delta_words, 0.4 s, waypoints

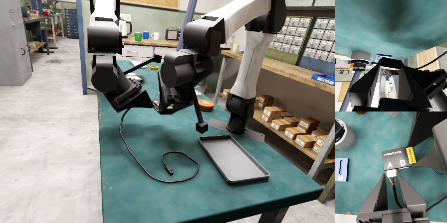R -32 249 584, 49 83 25, 47 -2 -88, 29. L 28 254 551, -40 70 59, -88 -12 -46, 44. Camera 346, 5 42 90, 99 -11 0

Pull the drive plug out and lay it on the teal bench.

R right 1 near 1 tipaway 0 close 17 L right 0 tipaway 0 close 10
